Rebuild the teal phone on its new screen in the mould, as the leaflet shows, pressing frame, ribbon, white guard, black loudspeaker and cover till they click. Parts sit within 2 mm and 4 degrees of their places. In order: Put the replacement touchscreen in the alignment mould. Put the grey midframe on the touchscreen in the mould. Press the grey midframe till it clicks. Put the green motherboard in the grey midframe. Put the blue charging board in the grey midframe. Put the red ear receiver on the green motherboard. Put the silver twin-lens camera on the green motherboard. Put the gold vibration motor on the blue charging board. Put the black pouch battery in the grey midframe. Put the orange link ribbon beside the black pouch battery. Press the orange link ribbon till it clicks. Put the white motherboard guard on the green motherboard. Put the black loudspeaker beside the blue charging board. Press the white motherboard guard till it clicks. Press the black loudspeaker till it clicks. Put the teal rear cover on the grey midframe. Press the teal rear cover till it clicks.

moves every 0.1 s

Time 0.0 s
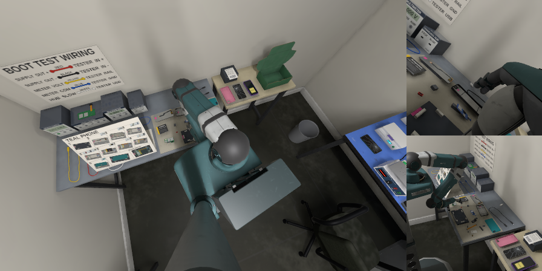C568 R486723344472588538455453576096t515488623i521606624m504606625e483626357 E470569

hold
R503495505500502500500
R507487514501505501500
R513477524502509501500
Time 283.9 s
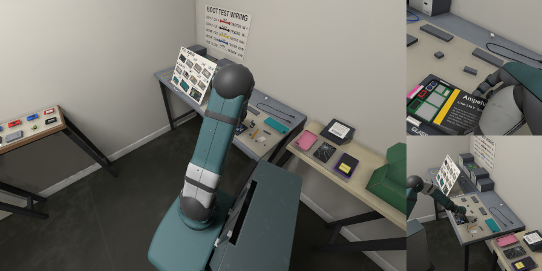C550 R554658418476593526577502564041t515509624i516585626m507545563e523543330 E441550

R499504500500500500500
R499501500
R499500501t502509500i500491500
R499500501
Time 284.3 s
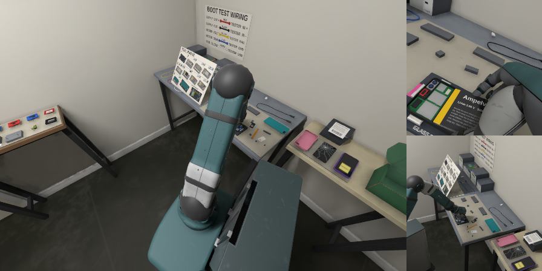C550 R554659418476594526576502564041t516509625i515585626m507545563e523543331 E441550

R499500502
hold
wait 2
Rt500505500i500495500
Rt499500500i500500501
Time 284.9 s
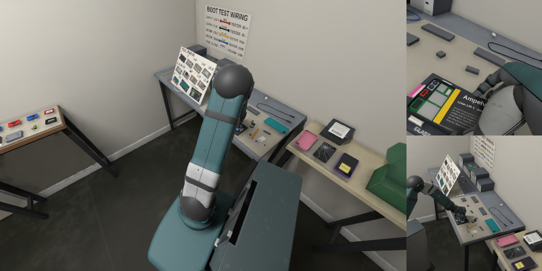C550 R553659418476593526576502565041t516509625i515586626m507545563e523544331 E441550

Rt500498500i500502500
Rt500496500i500503500
hold
Rm500500501
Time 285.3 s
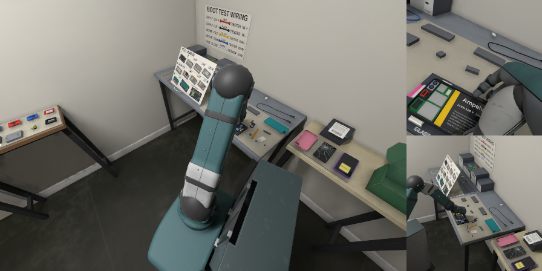C550 R553659418476593526576502564046t516505625i515589626m507545563e523544331 E441550

Rt500498500i500501500m500499506
R500500500500500500500m500498507
Rt499499500i500501500m500499507
Rm500500506
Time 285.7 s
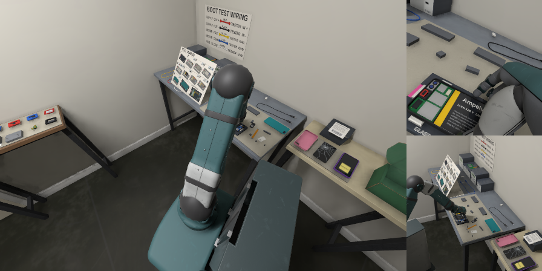C550 R553659418476593526576502564047t516504625i515589626m507543570e523544331 E441550

hold
R500495500
R500487500
R499481499
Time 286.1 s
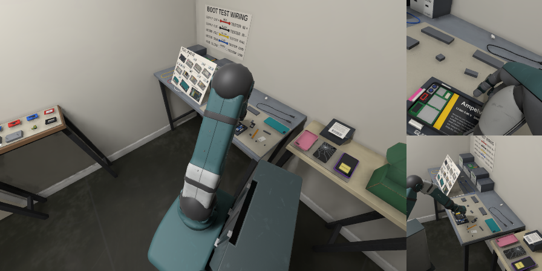C550 R553655418476593526576502564048t515504625i515590626m507543574e523543330 E441550

R499478499
R500482500
R500490501m500500501
hold
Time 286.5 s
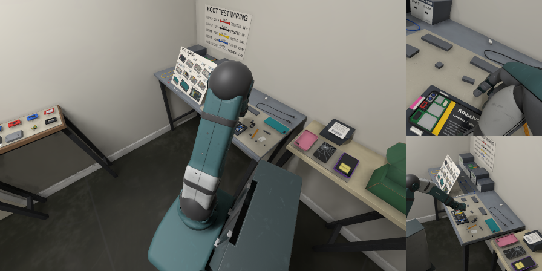C550 R553649418476593526576502564048t515504625i515590626m507543574e521540326 E441550

R500500500
hold
Rt505502500i501504499m500500501
Rt531520499i502513497m499499515
Rt553545487i506535487m497529545
Rt550568468i508541479m497581544
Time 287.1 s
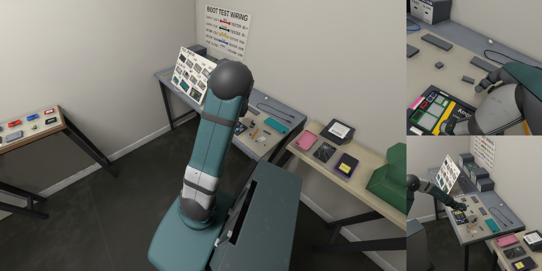C550 R553649418476593526576502564039t546521624i517605622m505544595e521540326 E441550

Rt518576454i509534478m499602514
Rt489561460i506519485m501577486
Rt481535476i504509492
Rt493510492i500500501m500508494
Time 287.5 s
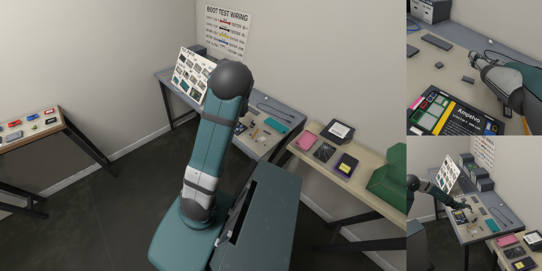C550 R553649418476593526576502564028t562600575i526640600m504646609e521540326 E441550

Rt497495505i494478518m499481512
Rt494479513i490446528m499432515
Rt483466513i493420521m501404482
Rt471457503i497430507m503423455
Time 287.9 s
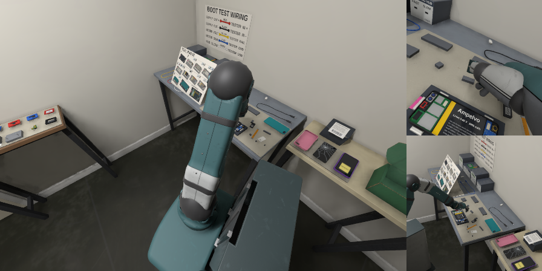C550 R553649418476593526576502564000t552584587i517591628m504579621e521540326 E441550

Rt471461495i501457497m502464453
Rt479476496i501486497
Rt489487496i500498499
Rt496497497i500497499m500500498
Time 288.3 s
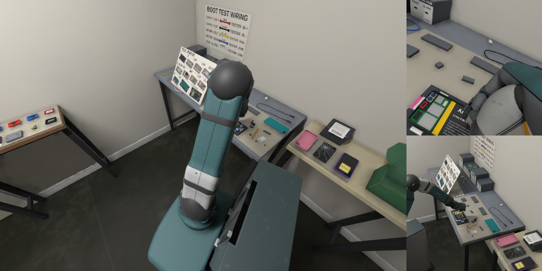C550 R553649418476593526576502564000t524545584i517550625m506543575e521540326 E441550

R505500498501500498500t498499499
R514501493501499495500t499500498
R526503486502498491500
R537504480503497486500t499500498
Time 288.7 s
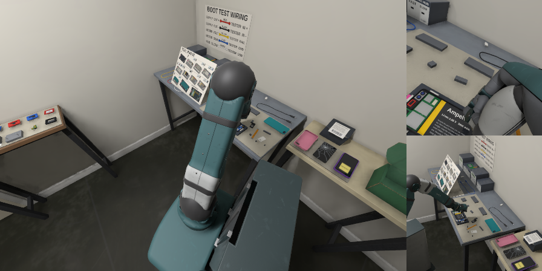C550 R560650415482594528575495566000t522544582i517547624m506543574e523540325 E441550

R543505474503497483500t499500498
R545506471502497481500
R543508470501498481500
R538510471500499483500
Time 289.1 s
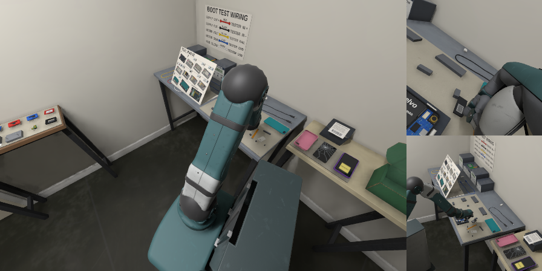C550 R579653405506595531568474568000t521544580i517547624m506543574e529540323 E441550

R527512478499499488500
R513514489499500494500
R504513497
R501507499
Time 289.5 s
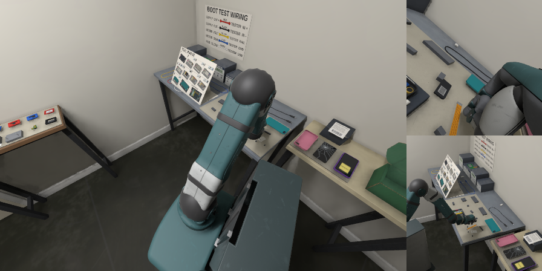C550 R586658399516594530564467569000t521544580i517547624m506543574e534543325 E441550

hold
hold
hold
R501508501501500500500
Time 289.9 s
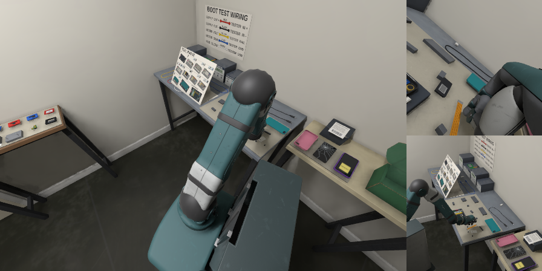C550 R586658399516594530564467569000t521544580i517547624m506543574e534544325 E441550

R501516501
R500516500
R499510499
R497505495
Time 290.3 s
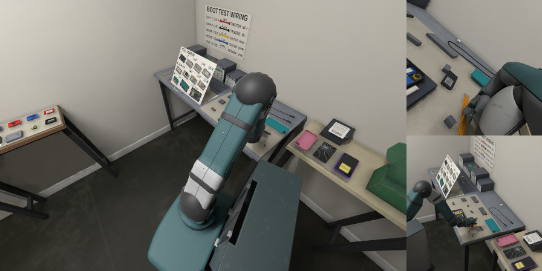C550 R586664399516594531564466569000t521544580i517547624m506543574e536547328 E441550

R495502493500500500500
R493502491
R493501491
R494500492
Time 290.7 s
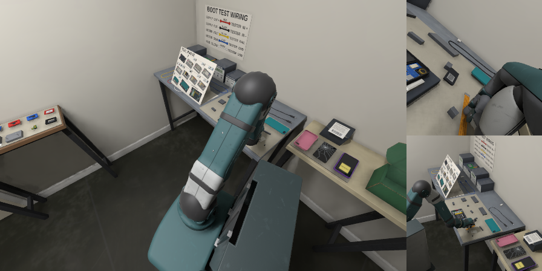C550 R584664396517594531564466568000t521544580i517548625m506543574e536546327 E441550

R495497494500500500500
R497487496
R499478499
R500475500
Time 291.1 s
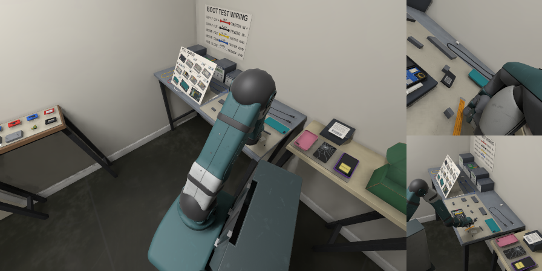C550 R582659394517594531564466568000t521544580i517547624m506543574e533542323 E441550

R500478500
R500486500
hold
hold
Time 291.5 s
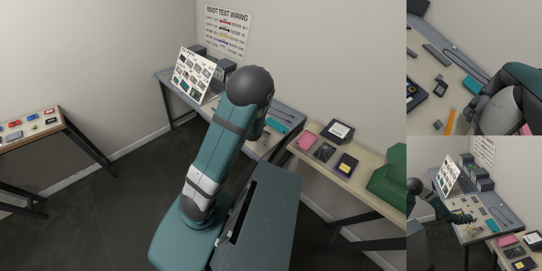C550 R582653394517594531565466568000t521544580i517547624m506543574e530539319 E441550

hold
hold
hold
Rt500500508i499510503
Rt498492529i497528505
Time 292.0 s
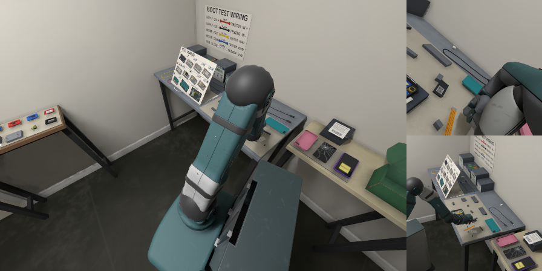C550 R582653394517594531564466568000t521544582i517549625m506543574e530539319 E441550

Rt496469542i498544502
Rt495451534i499542499
Rt496452515i500533495
Rt498472501i500521495
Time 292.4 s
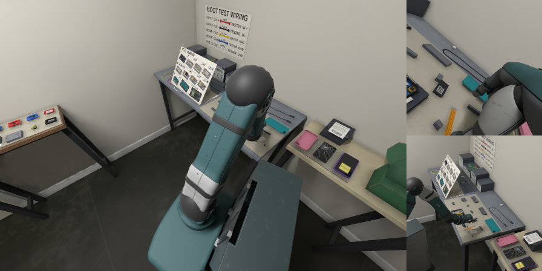C550 R582653394517594531564466568053t516501625i515594627m506544574e530539319 E441550

Rt499488498
Rt500495499
hold
hold
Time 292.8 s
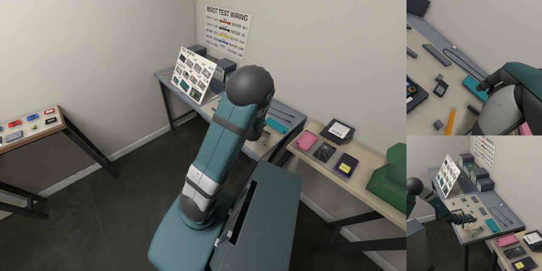C550 R582653394517594531564466568071t515488623i515603625m506544574e530539319 E441550

R509500505500503504500t500512502i500487501
R520501511499506508500t500512501
R532501518499510513500t500513500i500488498
R540501522499513517500t500509496i500491489
